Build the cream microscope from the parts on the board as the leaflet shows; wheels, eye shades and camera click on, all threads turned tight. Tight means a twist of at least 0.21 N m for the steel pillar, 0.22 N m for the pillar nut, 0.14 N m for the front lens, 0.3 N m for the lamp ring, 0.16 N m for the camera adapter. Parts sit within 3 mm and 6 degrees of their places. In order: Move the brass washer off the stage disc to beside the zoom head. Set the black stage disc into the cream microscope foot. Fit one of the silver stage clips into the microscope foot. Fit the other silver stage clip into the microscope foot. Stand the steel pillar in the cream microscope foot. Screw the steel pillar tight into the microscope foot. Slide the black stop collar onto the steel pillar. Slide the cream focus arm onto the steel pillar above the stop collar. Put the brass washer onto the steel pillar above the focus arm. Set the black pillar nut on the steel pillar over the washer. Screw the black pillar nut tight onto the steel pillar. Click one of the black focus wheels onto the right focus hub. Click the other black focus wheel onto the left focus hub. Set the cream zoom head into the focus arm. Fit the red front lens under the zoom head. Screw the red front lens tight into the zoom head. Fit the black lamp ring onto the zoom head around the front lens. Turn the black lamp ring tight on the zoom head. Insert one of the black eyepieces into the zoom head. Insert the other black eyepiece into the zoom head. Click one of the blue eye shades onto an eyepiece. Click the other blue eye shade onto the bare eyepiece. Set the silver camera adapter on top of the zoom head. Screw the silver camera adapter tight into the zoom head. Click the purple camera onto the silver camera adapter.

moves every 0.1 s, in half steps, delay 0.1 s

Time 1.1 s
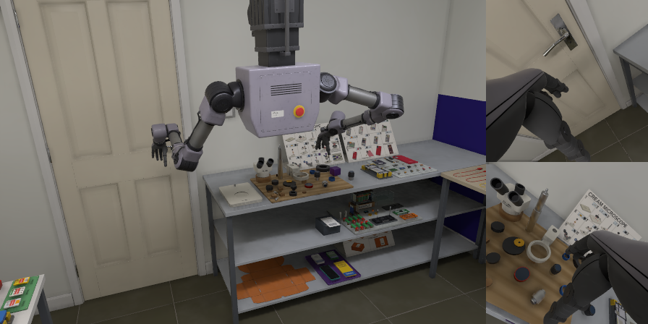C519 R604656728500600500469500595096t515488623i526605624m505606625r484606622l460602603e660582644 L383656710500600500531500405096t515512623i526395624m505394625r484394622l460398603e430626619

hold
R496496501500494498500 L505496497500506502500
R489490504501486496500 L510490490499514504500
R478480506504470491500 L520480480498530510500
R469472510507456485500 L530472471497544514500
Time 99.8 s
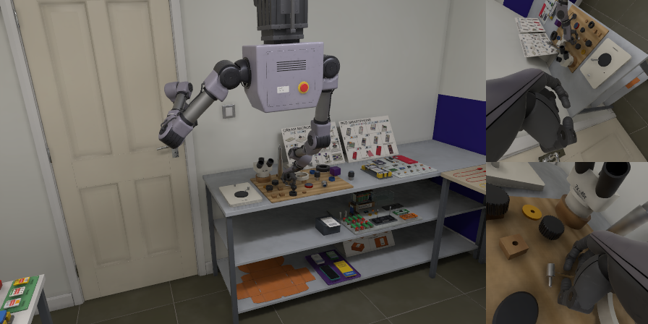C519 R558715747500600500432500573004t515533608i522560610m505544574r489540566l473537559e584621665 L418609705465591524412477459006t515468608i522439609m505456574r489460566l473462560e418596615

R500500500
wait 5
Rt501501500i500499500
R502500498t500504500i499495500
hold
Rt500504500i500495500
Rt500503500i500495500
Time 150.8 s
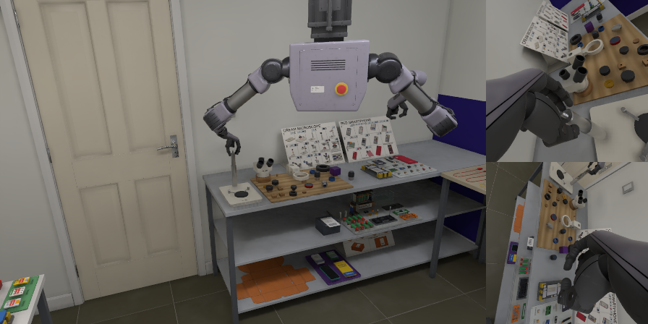C519 R693609702532591527408522532004t515533608i522560609m505544574r489540566l473538559e700595612 L476659743499600499432498426032t515477624i523429625m505430626r488458561l473461555e461588648

L504500503502414500500r500501504
L504500503504412501500l500501502
L501500504504404501500
L499500504502400502500
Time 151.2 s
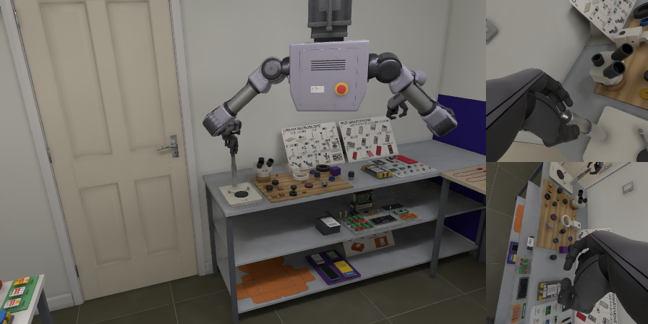C519 R693609702532591527408523532004t515533608i522560609m505544574r489540566l473538559e700595612 L477659743500600499491499400032t515477624i523430625m505430626r489460565l473462559e467597639

L499500506502394502500
L497500505502394502500
L495502503500390502500
L497500504500390502500
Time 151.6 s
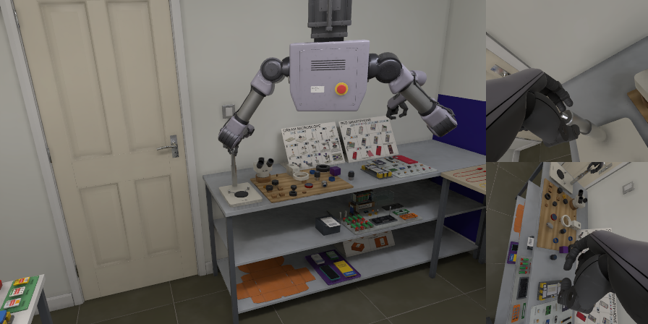C519 R693609702532591527408523532004t515533608i522560609m505544574r489540566l473538559e700595612 L476659744501600500564500423032t515477624i523430625m505430626r489460566l473463559e487611644

L498500502499390504500
L498500502497396504500
L498498502498410502500
L498498500498434502500
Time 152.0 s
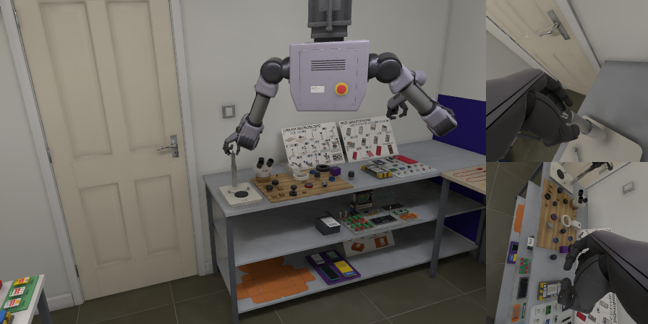C519 R693609702532591527408523533004t515533608i522560609m505544574r489540566l473538559e700595612 L476659744501600501600499490032t515477624i523430625m505430626r489460566l473463559e503614661

L500500498498464502500
L500500498498488502500
hold
L500500500
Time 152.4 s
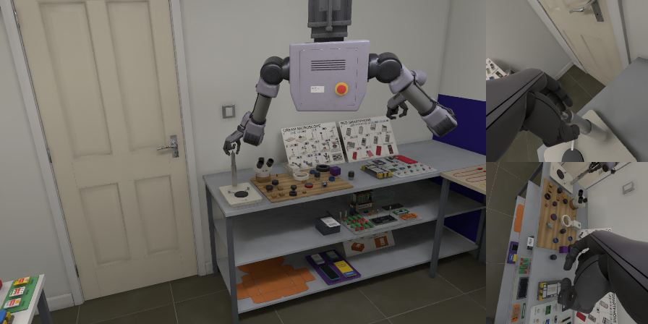C519 R693609702532591527408523532004t515533608i522560609m505544574r489540566l473538559e700595612 L475659744500600500599500514032t515477624i523430625m505430626r489460566l473463559e505613665

Lt500498501i500501501m500503500
Lt500495501i500504501m500505500
Lt500495500i499508500m500505500
L500500500500502500500t500494500m500506500
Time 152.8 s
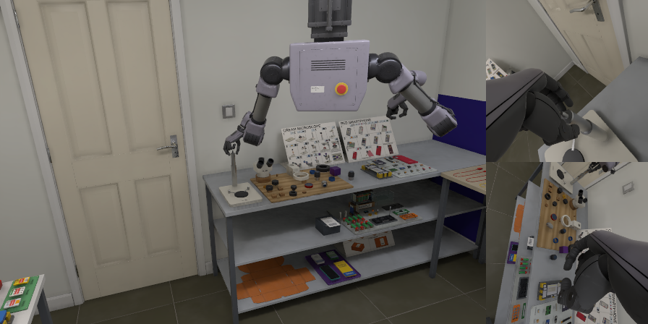C519 R693609702532591527408523532004t515533608i522560609m505544574r489540566l473538559e700595612 L475659744500600500599500514026t515474625i522432626m505433626r489460566l473463559e506613665

L500500500500504500500t500494500i499506500m500506500
L500500500500508500500t501488497i500505499m500505498
L500502500500518500500t503476491i499510496m500511494r500500497l500500498
L500502500500542500500t503471488i499512495m500514493
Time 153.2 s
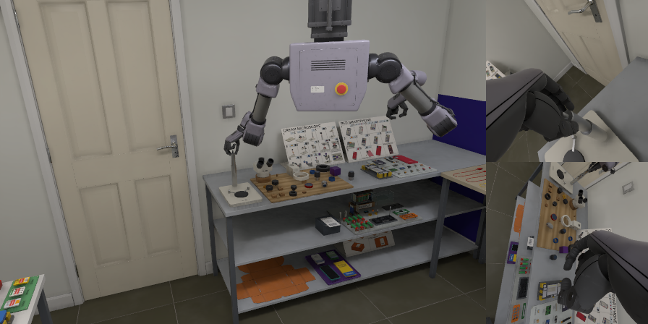C519 R693609702532591527408523532004t515533608i522560609m505544574r489540566l473538559e700595612 L476659744500600500600500509018t515470625i522438626m505436626r489460566l473463559e505613663

L502500500500564500500t502480493i499508497m500510496r500500497l500500497
L502500500500586500500t501480492m500511495r500500497
L502500500500598500500t502477491i499510497m500512495l500500498
L500500498500606498500r500500497l500500498
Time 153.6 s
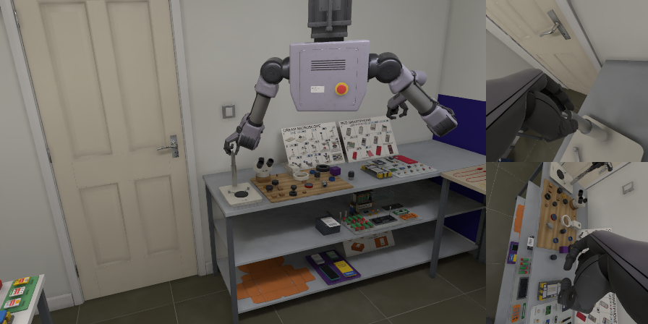C519 R693609702532591527408523532004t515533608i522560609m505544574r489540566l473538559e700595612 L476659744499600499590500457016t516469624i522439625m505436625r489459561l473463556e494614649

L500498498500608498500t502476491r500499497l500500498
L502500498500606498500t501476491l500499498
L502500498500606498500i499509496m500511495r500499497l500499498
L501500496500606498500t501477491r500499498l500499498
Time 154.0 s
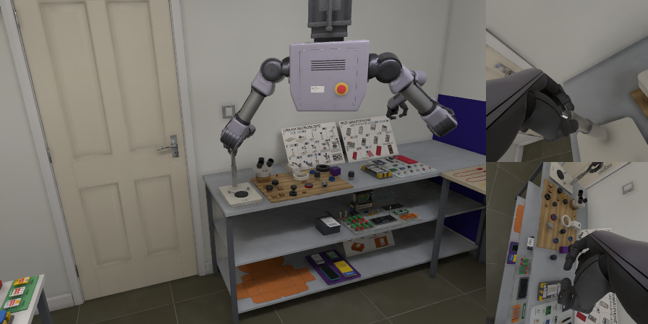C519 R693609702532591527408522532004t515533608i522560609m505544574r489540566l473538559e700595612 L477659744499600499532499405015t515469624i522440625m505436625r488459558l473462554e473602639

L501500496501598496500
L498500498501592496500
L498500498500586498500t502475490i499510497m500513495r500499499l500499499
L498500500498584498500t502473489i499511496m500513494
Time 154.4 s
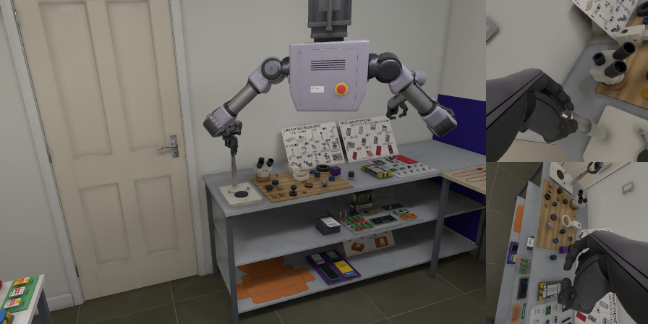C519 R692609702532591527408523532004t515533608i522560609m505544574r489540566l473538559e700595612 L476659743499600499461499408015t515468624i522439624m505436625r488458556l473461552e461589644

L498500500498586498500t502472488m500514494
L498498500498582498500l500499499
L500498500498564498500t501473489
L502498502500544498500
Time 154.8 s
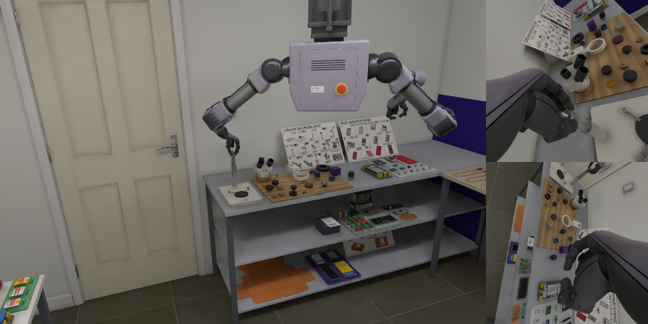C519 R693609702532591527408523532004t515533608i522560609m505544574r489540566l473538559e700595612 L476659742499600500415499447015t516468624i522439624m505436625r488457556l472460551e464589656

L502498502500536498500
L500498502498536500500t501474490m500513495
L502498502498536500500
L502500502498540500500t501475490i499510497
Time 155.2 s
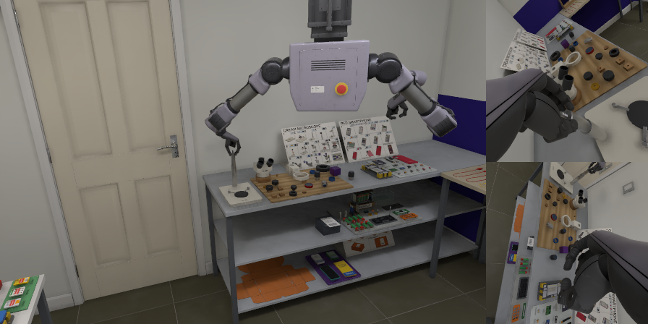C519 R693609702532591527408523532004t515533608i522560609m505544574r489540566l473538559e700595612 L476659742499600500404499473015t515468624i522439624m505436625r488457556l472460551e469591663

L500500502498552500500
L500498502500554500500t501476491m500512495
L502498500500534500500
Lt500477491i499509497
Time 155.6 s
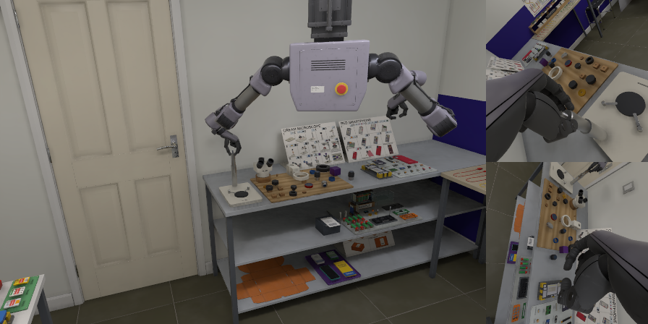C519 R693609702532591527408523533004t515533608i522560609m505544574r489540566l473538559e700595612 L475659742500600501400500507015t515468624i522439625m505436625r488457556l472460551e477592674

hold
L504500501498500500500t500478492
Lm500511495
hold
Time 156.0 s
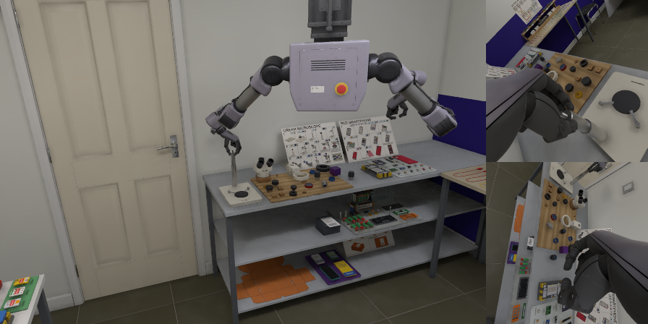C519 R692609702532591527408523532004t515533608i522560609m505544574r489540566l473538559e700595612 L475659742500600500400500509016t515469624i522439625m505436625r488457556l472460551e477592675

Lt500485495i500505498m500507497
L502500500500498500500t500496499i500501500m500502500
L502500500500496500500t500501500i500499500m500499500
L502500500500494500500
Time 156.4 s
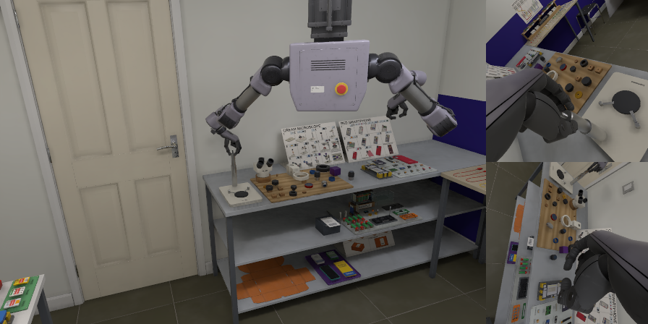C519 R693609702532591527408523532004t515533608i522560609m505544574r489540566l473538559e700595612 L475659742499600500400499507018t515470624i522439625m505435625r488457556l472460551e477592674

L502500500500488500500i500499500m500499500
L502500502500464500500t500500499i500498500m500499500
L502502500500436500500t500502499i500496500m500496500
L502502500502412500500t500505500i501493500m500495500r500502504l500501503
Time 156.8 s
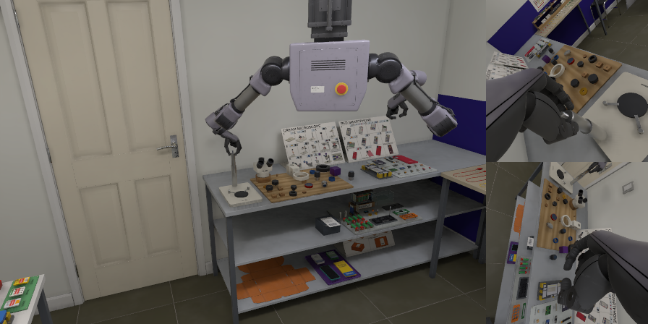C519 R693609702532591527408523532004t515533608i522560609m505544574r489540566l473538559e700595612 L476659742499600499402499480022t515472624i522436625m505434625r488457556l472460551e471592665

L502500500502402500500i501493500m500497500r500503506l500501504
L504500501502404498500i500496501r500502507l500501505
L504500501502412498500r500501506l500501505
L504500503502414498500r500500504l500501504
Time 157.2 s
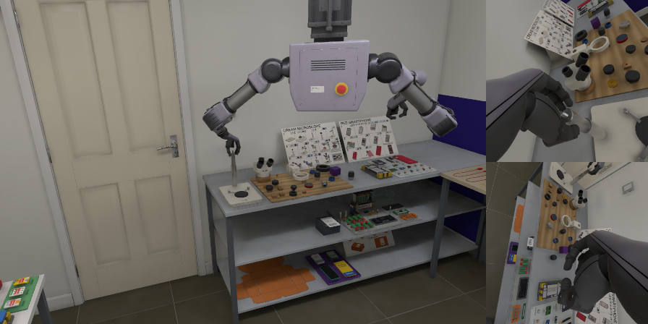C519 R693609702532591527408522532004t515533608i522560609m505544574r489540566l473538559e700595612 L476660742499600498438498421031t515477624i523430626m505430625r489460563l473461556e461588648

L504498503504416501500r500500503l500501503
L504498503504414501500t500499500l500501502
L501500504502406500500
L499500506502400502500
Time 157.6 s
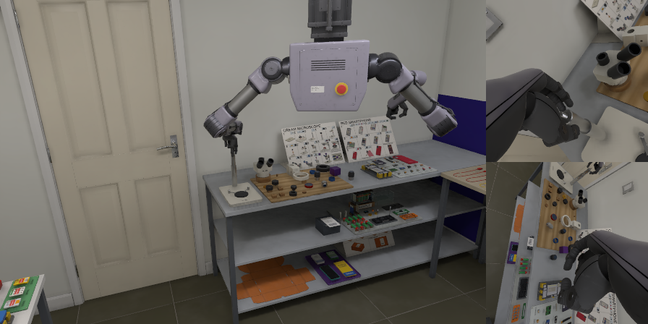C519 R693609702532591527408523532004t515533608i522560609m505544574r489540566l473538559e700595612 L477659743501600498500498400031t515476624i523430626m505431625r489460566l473462559e467597639

L499500506502396502500
L497500504502392502500
L495500503501392504500
L497500504499390504500
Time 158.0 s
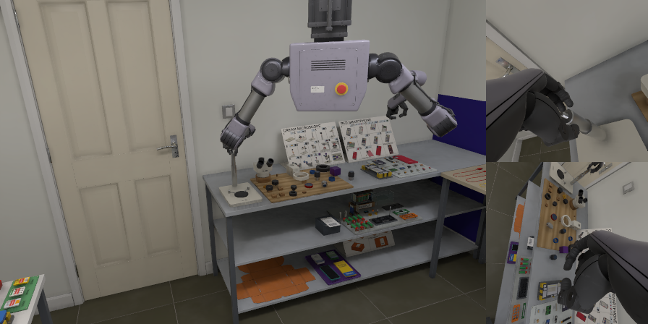C519 R693609702532591527408523533004t515533608i522560609m505544574r489540566l473538559e700595612 L476659744501600500571499430030t515476624i523430626m505431625r489460566l473463559e487611644

L497500504497392504500
L498500502497398504500
L498498500499410504500
L498498500500428502500
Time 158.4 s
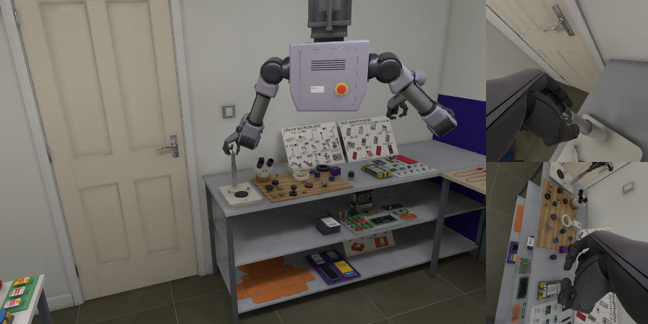C519 R693609702532591527408523533004t515533608i522560609m505544574r489540566l473538559e700595612 L475659744500600501600500497030t515476624i523430626m505431625r489460566l473463559e503614660

L500498500498460502500
L500500500
hold
hold
